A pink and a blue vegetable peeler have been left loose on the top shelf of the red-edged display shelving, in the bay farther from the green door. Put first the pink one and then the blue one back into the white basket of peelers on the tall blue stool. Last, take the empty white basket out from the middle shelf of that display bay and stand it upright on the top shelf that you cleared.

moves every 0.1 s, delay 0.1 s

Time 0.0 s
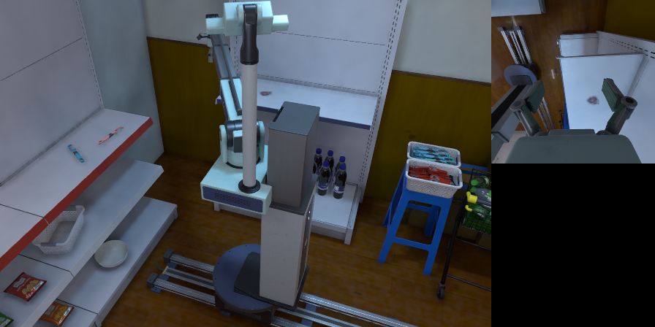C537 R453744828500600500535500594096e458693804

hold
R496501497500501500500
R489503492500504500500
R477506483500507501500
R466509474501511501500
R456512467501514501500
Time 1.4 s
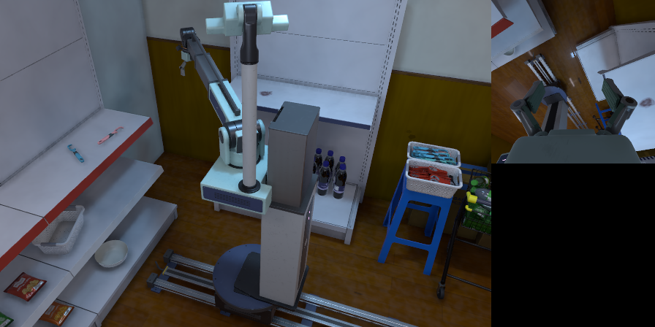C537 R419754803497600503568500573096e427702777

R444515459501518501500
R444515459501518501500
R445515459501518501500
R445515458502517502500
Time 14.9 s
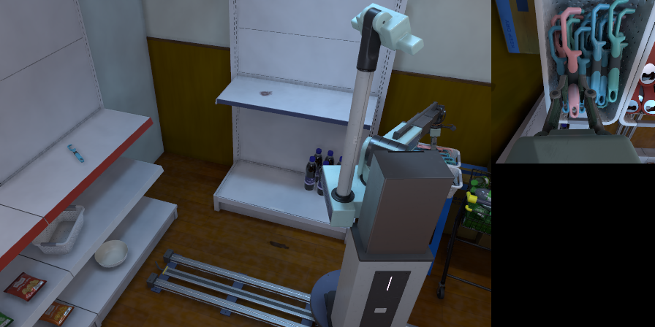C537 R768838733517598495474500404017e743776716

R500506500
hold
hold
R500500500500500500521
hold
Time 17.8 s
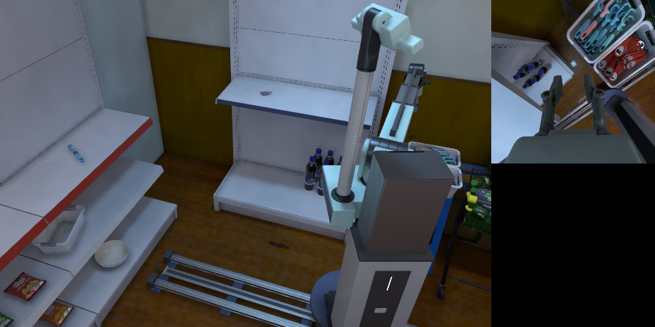C537 R724777738516598508547500412039e704723711

hold
hold
hold
hold
B500501502
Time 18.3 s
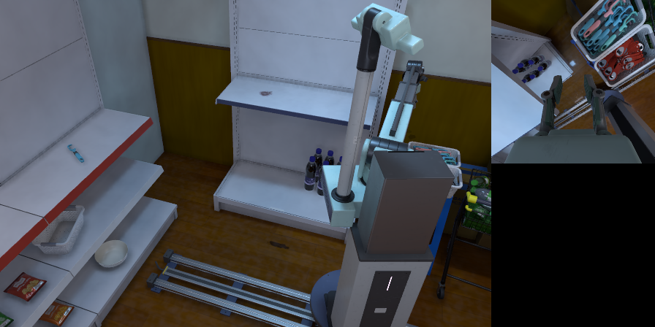C537 R720773739515598509553499415039e701720711

B501503506
B502506512
B503510519
B505513525
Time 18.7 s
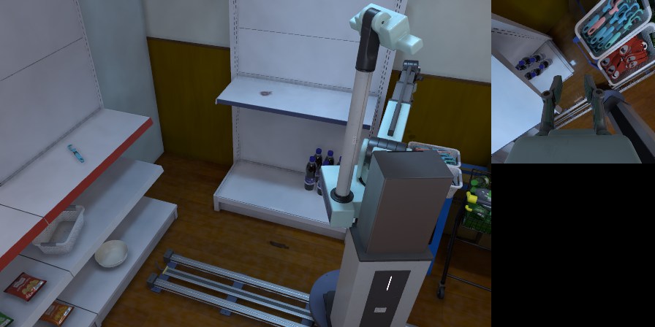C537 R714774741515598509555500417039e697720713

B507516531
B509520538
B511523544
B513527549
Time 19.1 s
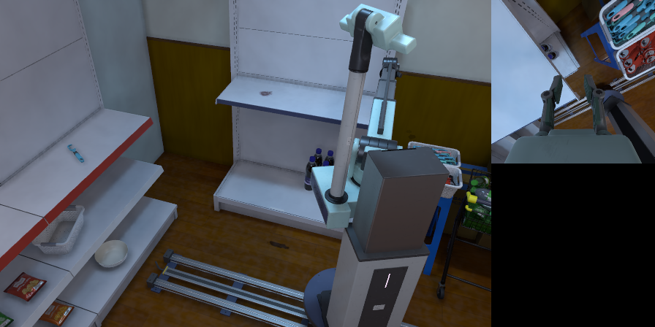C537 R687773752514598511563500423039e675720721

B515530554
B519533559
B523535563
B527537567
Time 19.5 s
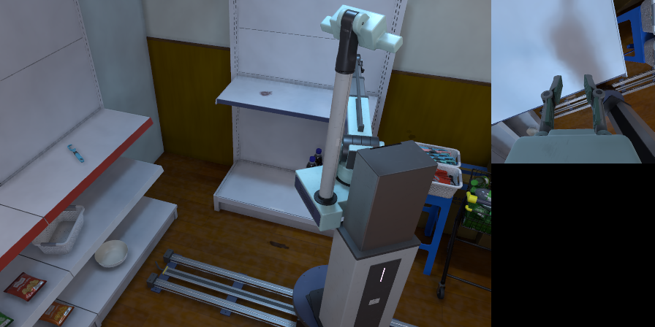C537 R646773763512598513574499433039e635720731

B531539571
B536540575
B541541577
B545541580
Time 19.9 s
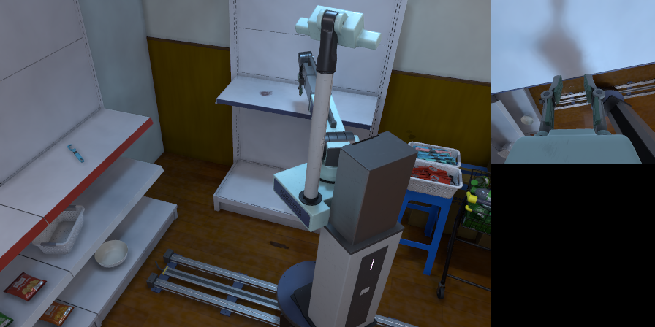C537 R583773773509598515587499450039e579720740

B549539582
B553537583
B556534584
B559531584
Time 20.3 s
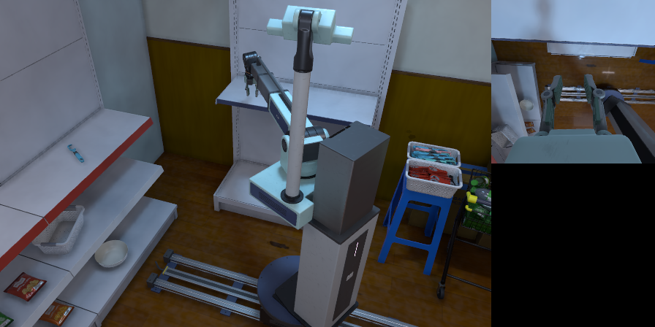C537 R499773774505598517597499476039e513720741

B560527584
B561523584
B562518583
B561514581
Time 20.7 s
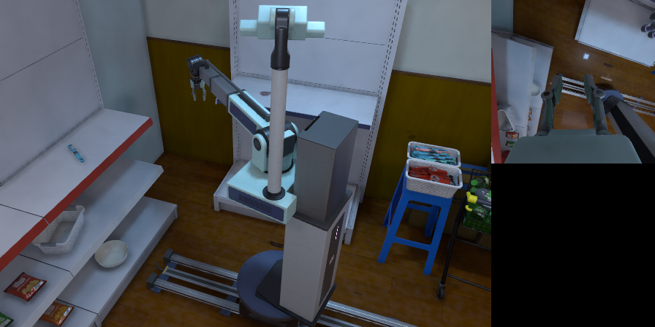C537 R426773761501598518600499502039e447720732

B559510578
B556505576
B553502573
B549500570
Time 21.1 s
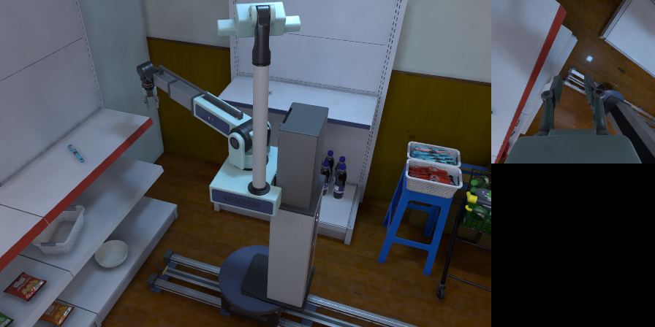C537 R365774740496598517597499525039e392720715

B545497566
B541494561
B537493556
B532493552
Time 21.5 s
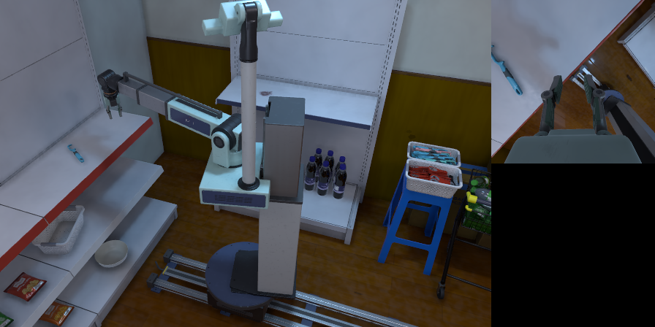C537 R328773718493598517591499542039e352720695

B528493547
B523493541
B519493535
B515494529
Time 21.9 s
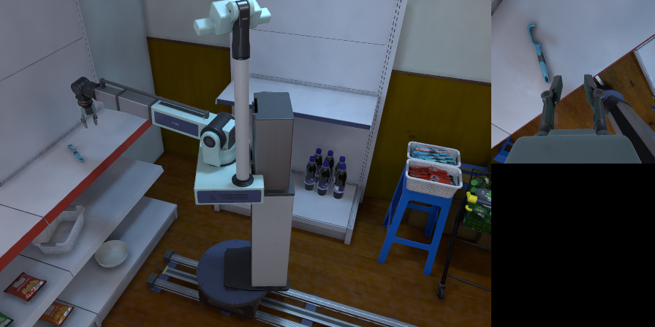C537 R301774697491598515584499554039e329720678

B512495522
B508497516
B505498510
hold
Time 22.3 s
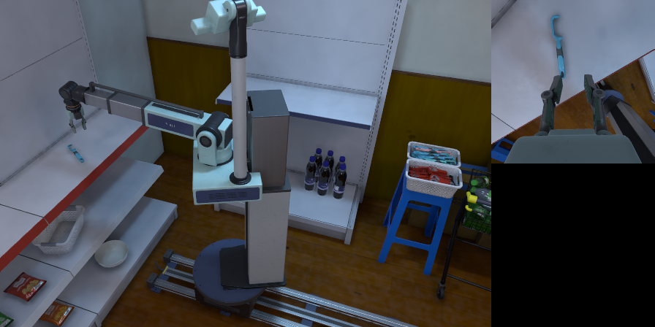C537 R290774685490598515579499561039e320720668

hold
hold
hold
hold
R497507501500500500540
